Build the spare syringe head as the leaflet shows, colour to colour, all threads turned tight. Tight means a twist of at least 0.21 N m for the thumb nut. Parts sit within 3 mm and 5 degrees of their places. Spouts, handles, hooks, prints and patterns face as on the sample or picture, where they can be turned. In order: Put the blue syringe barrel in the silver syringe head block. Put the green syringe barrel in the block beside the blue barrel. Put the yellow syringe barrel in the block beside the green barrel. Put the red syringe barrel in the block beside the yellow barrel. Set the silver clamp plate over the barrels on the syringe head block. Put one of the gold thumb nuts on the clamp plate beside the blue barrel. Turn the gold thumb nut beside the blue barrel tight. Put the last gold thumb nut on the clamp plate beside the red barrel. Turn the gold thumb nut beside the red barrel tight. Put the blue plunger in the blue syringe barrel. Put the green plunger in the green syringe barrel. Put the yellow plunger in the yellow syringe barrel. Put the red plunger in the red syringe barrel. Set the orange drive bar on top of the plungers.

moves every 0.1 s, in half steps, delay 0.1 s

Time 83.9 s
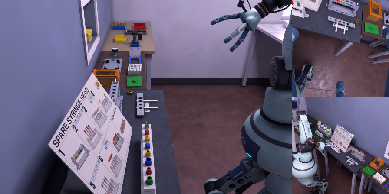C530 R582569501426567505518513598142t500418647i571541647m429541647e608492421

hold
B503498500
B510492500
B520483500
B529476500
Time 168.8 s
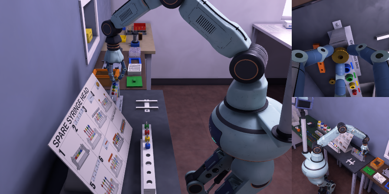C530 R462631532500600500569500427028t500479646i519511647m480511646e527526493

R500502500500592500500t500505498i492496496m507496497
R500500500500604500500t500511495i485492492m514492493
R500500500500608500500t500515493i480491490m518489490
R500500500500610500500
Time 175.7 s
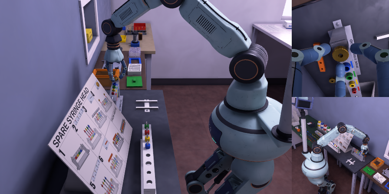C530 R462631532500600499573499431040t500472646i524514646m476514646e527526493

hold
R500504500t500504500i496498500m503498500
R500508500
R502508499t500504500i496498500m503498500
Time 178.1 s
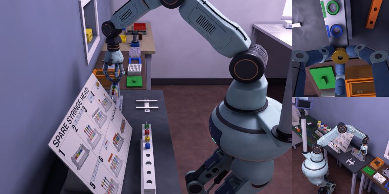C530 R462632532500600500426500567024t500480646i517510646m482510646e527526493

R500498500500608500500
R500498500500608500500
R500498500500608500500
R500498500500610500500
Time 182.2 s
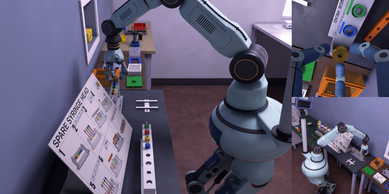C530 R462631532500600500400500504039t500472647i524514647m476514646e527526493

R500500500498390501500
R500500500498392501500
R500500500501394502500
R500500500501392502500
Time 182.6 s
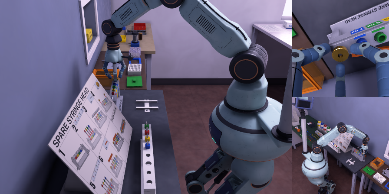C530 R462631532500600500430500429039t500472647i524514647m476514646e527526493

R500500500500394500500
R500500500500392500500
R500500500500392500500
R500500500500394500500
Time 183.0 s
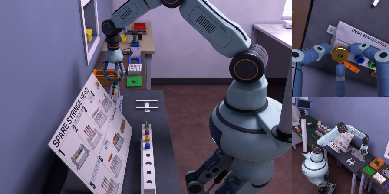C530 R462631532500600500503500400039t500472647i524514647m476514646e527526493

R500500500498394501500
R500500500498400501500
R500500500501438502500
hold
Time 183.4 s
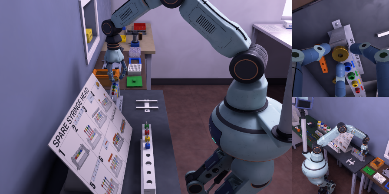C530 R462631532500600499570500429039t500472647i524514647m476514646e527526493

hold
hold
R500504500t500506500i495497500m504498501
R500508500
R500508500t500506500m504498500
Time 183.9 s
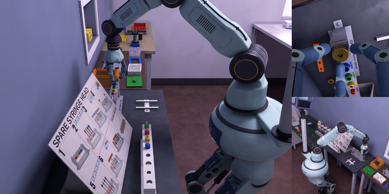C530 R462631532500600500573500431038t500473647i523513647m477513646e527526493

R500504500499504498500t500505500i496497500m505497500
R500500500499512498500t500505498i494497497m506496497
R500500500500526500500t500509496i489494495m511493495
R500500500500558500500i488494494m511494494
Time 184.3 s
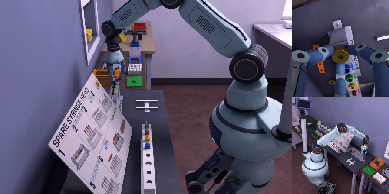C530 R462632532500600500570499428027t500479647i519510647m482511647e527526493

R500500500500590500500t500510496i487493494m512493494
R500500500500606500500
R500498500502608499500t500511495i485492492m513492493
R500498500502610499500t500513494i483491491m515490492
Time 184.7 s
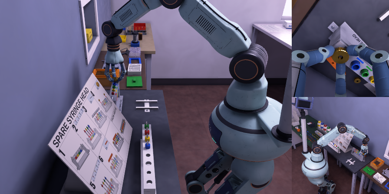C530 R462632532500600500518500402024t500480646i518510646m483510646e527526493

R500498500500610500500t500514493i481490490m516489491
R500498500500608500500
R500498500499610498500
R500498500500610500500i482490490
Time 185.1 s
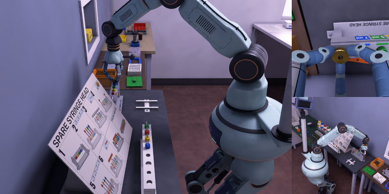C530 R462632532500600500439500421024t500480646i517510646m483510646e527526493

R500498500500610500500
R500498500500608500500
R500498500500608500500
R500498500500610500500
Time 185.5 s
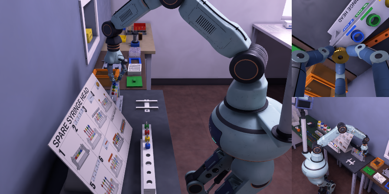C530 R462632532500600500400500491024t500480646i517510646m483510646e527526493

R500498500500610500500
R500498500499608498500
R500498500499608498500
R500498500500608500500
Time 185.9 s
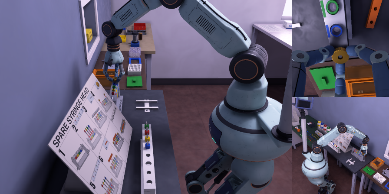C530 R462632532500600500426500568024t500480646i517510646m483510646e527526493

R500498500500610500500
R500498500500610500500
R500498500502610499500
R500498500502610499500
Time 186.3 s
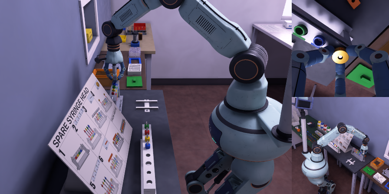C530 R462633532500600499499501600024t500480646i517510646m483510646e527526493

R500498500500610500500
R500498500500610500500
R500498500500608500500
R500496500500608500500
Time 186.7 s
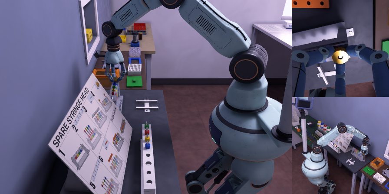C530 R462633532500600500574500568024t500480646i517510646m483510646e527526493

R500496500500610500500
R500498500500610500500
R500498500500600500500
R500496500499564498500
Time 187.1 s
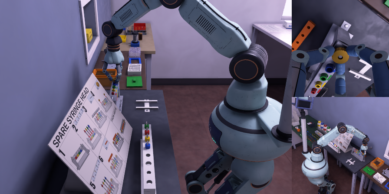C530 R462633532500600500600500493024t500480646i517510646m483510646e527526493

R500496500499524498500
Rt500512495i485491492m514492493
Rt500510496i488493494m511493495
hold
Rm511493494
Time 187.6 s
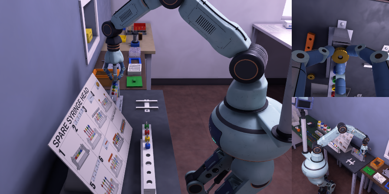C530 R462632532500600499594500465024t500480646i517510646m483510646e527526493

R500496500
R500494500
hold
Rt500511495i487492493m513493493
Rt500512494i485491491m514491492
Rt500514493i483490490m516490491
Rt500507497i491495496m508495496
R500494500500498500500t500499500i500500501m500500501
R502494499500496500500t500497500i502501500m498501500
R502496499501494502500t500496500i504502500m497502500
R500498500500486500500t500493500i506503499m495503499
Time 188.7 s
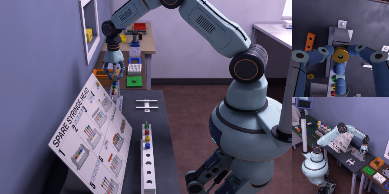C530 R462632532500600499594500466028t500479646i519511647m481511647e527526493

R500496500500474500500m495503500
R500496500500450500500i503502500
R502498499500418500500t500499500
R500500500500398500500
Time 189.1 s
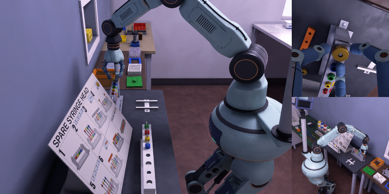C530 R462631532500600500599500488040t500472646i524514646m476514647e528526493

R500500500500394500500
R500500500500392500500
R500500500500392500500
R500500500498394501500
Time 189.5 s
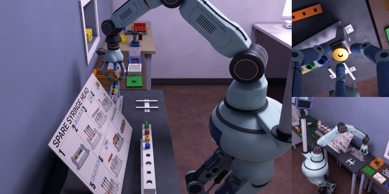C530 R462631532500600500578500563040t500472647i524514646m476514647e527526493

R500500500498392501500
R500500500500394500500
R500500500500394500500
R500500500498394501500
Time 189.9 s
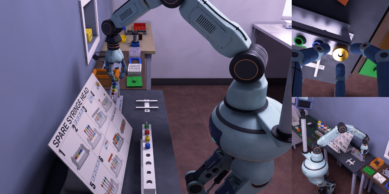C530 R462631532500600500509500600040t500472647i524514646m476514647e527526493

R500500500498392501500
R500500500500392500500
R500500500501394502500
R500500500498392501500
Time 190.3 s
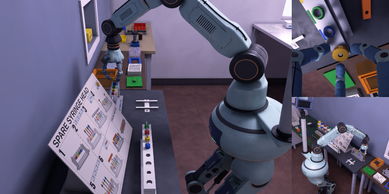C530 R462631532500600500434500575040t500472647i524514646m476514647e527526493

R500498500500390500500
R500500500500392500500
R500500500500392500500
R500500500500394500500
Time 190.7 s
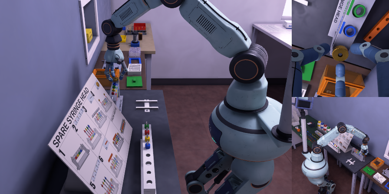C530 R462631532500600500400500502040t500472647i524514646m476514647e527526493

R500500500500392500500
R500500500498394501500
R500500500498392501500
R500500500501392502500
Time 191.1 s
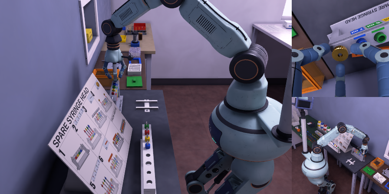C530 R462631532500600500429500430040t500472647i524514646m476514647e527526493

R500500500501392502500
R500500500500392500500
R500500500500394500500
R500500500500394500500
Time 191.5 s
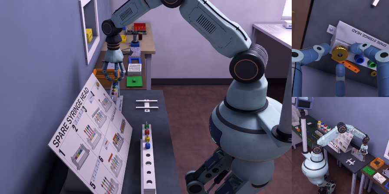C530 R462631532500600500503500400040t500472647i524514646m476514647e527526493

R500500500500394500500
R500500500498416501500
R500500500498460501500
R500500500500490500500
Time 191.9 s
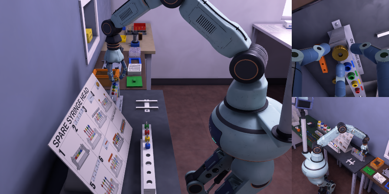C530 R462631532500600500570500428040t500472647i524514646m476514647e527526493

hold
R500500500
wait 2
R500502500
hold
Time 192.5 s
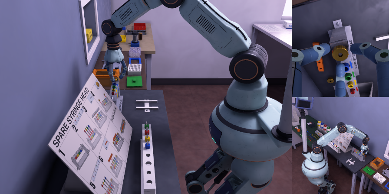C530 R462631532500600500573500432040t500472647i524514646m476514647e527526493

R500502500
hold
hold
R500504500t500505500i496497500m505497500
R500508500500502500500
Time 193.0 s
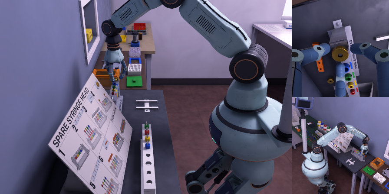C530 R462631532500600500573500432040t500472647i524514647m476514647e527526493

R500508500t500505500i496497500
R500504500500504500500t500505500i496498500m505497500
R500500500500512500500t500505500i496498500
R500500500500524500500t500506497i492496496m509495496
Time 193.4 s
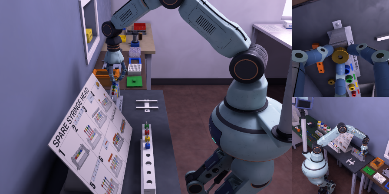C530 R462633532500600499571499429028t500478647i519511647m481511647e527527493

R500500500500556500500t500513494i483491491m517490490
R501500502500590500500t500517491i479488487m521487486
R501498502502604499500t500514493i482491490m517489489
R500498500502604499500t500516492i479489488m520487487
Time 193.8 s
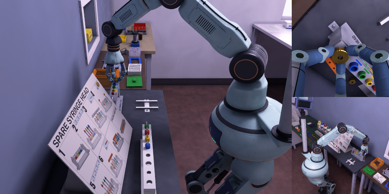C530 R462633532500600499528500404024t500480646i517509646m484510646e527526493

R500498500500606500500t500519490i476487485m523485484
R501498502500606500500t500521489i474486483m525483482
R501498502500606500500
R500498500499606498500
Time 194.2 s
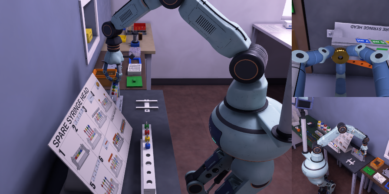C530 R462633532500600500450500413023t500481645i517509645m484510646e527526493

R500496500499606498500
R500496500502604499500
R500498500502606499500
R500498500500608500500
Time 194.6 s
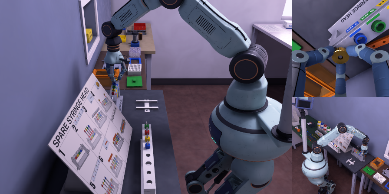C530 R462633532500600500403500475023t500480646i517509645m484510646e527527493

R500496500500604500500t500515492i479490488m518486488
R500496500500606500500t500514494i481491490m517487490
R500498500500606500500t500515492i479490488m518486488
R502498499500606500500t500515493i481492489m517487489
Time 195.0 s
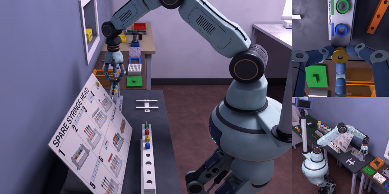C530 R462633532500600500415500553024t500480646i518509646m484510646e527527493

R502496499500606500500t500516492i479492488m518486488
R500496500500604500500t500518491i475492486m519482486
R499498498500608500500t500520490i471492484m520479484
R500498500500600500500t500521489i470495484m520475483
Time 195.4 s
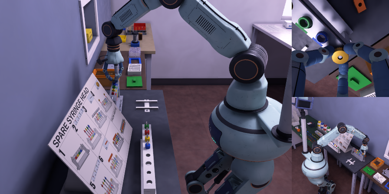C530 R462633532500600500478500597023t500480645i519503645m488516645e527526493

R503496500500564500500i471500485m518470482
Ri472503486m515467482
Rt500518490i474506488m512466483
Ri476506489m510466484
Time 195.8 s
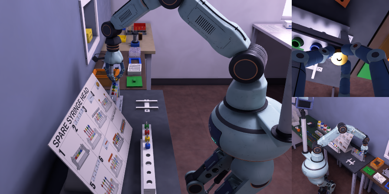C530 R461633532499600500515500599021t500481645i516501644m490518645e527527493

R507498499499508498500t501517491i477506490m510466485
R507498499499546498500t501519490m510466484
R507498497500588497500t501521489i477503489m512465483
R507498497500606497500t501523487i476503488m513464481
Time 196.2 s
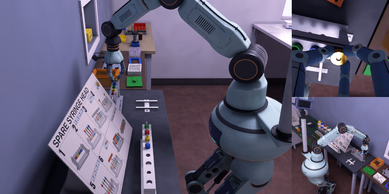C530 R462633533500600500538501593022t500479646i514508644m489516645e527527493

R502498496500602500500t501523488i477495488
R499498496500566500500t501524488i482490489m512466482
R499498493500524500500t501524488i492487494m509466483
R498498494
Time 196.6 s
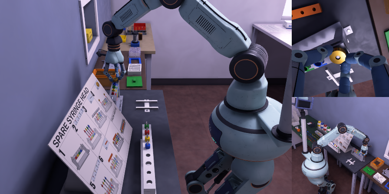C530 R462633533500600499582500557021t500478646i505515642m493515644e527527493

Rt501524487i492487493m507467484
Rt501519491i493492495m506474489
Rt500507497i498497498m503492497
Rt500499500i500501500m499501500
Rt500497500i502501500m497501500
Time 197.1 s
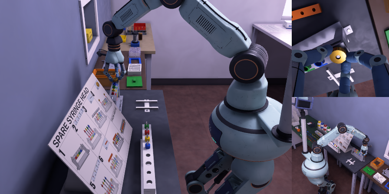C530 R462633533500600500583501556023t500477646i508515643m493517644e527526493

Rt500495500i503501500m494500500
Rm496499500
Rt500499500i502500500m497499500
hold
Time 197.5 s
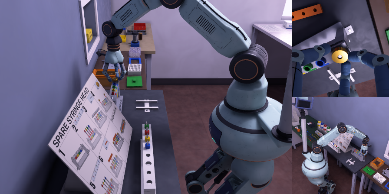C530 R462632532500600500583500556032t500472646i511518643m488519644e527526493

Ri501499500
R500492500
R500484500i501498500
R500478500
R500476500500494500500i504499501m495500501
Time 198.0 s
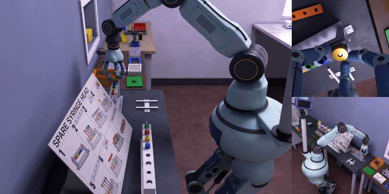C530 R462630532500600500583500556031t500473646i512517643m487518644e528526493

R500484500500458500500i507498502m493498502
R500494500500420500500i508498503m492497502
R500500500500404500500i507498502m494497501
R500502500500400500500i505499501
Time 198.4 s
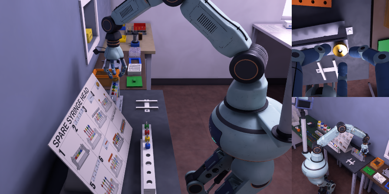C530 R462627532500600500554500584035t500473646i519515646m480515646e528524492

R500502500500400500500m497499500
R500500500500400500500
R500500500500400500500
R500500500498400501500
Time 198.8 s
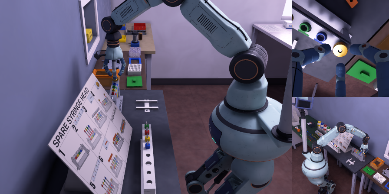C530 R462628532500600500481500598038t500473646i523514646m477514646e528524492

R500500500498400501500
R500500500500402500500
R500500500500402500500
R500500500500398500500
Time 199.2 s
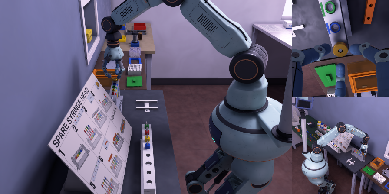C530 R462628532500600500419500558038t500473646i523514646m477514646e528524492

R500500500500400500500
R500500500500398500500
R500500500498400501500
R500500500498398501500
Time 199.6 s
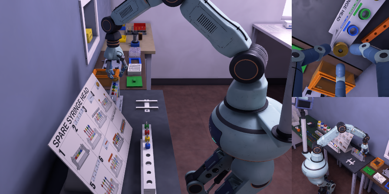C530 R462628532500600500401500486038t500473646i523514646m477514646e528525492

R500500500501400502500
R500500500501400502500
R500500500500400500500
R500500500500402500500
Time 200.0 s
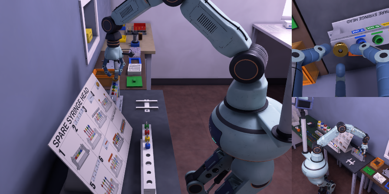C530 R462628532500600500438500421038t500473646i523514646m477514646e528524492

R500500500500400500500
R500500500500406500500
R500500500500442500500
R500500500500480500500
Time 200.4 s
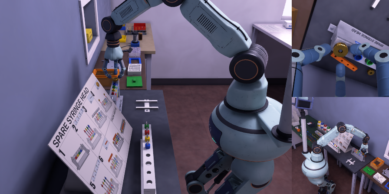C530 R462628532500600500503500400038t500473646i523514646m477514646e528525492

hold
hold
R500486500t500498500i502501500m498501500
R499472498501500502500
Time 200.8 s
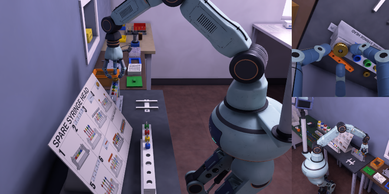C530 R462627532500600500507500400038t500473646i523514646m477514646e528525492

R495468491503496507500
R489472483506494513500
R473482470509494521500
R461494454513494526500
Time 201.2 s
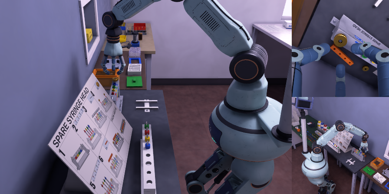C530 R460621530493600503510504401042t500471646i525515646m475515646e531520489

R451504442512492528500
R448512434510492528500
R450522428507492528500
R457530424506490523500
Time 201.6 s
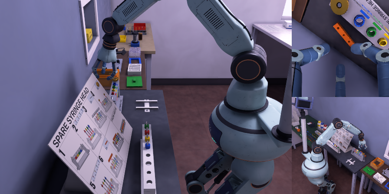C530 R448622517472595510513515402042t500471646i525515646m475515646e533515482

R468536421502490512500
R476540422498490497500
R482546423493490482500
R489550422489492470500
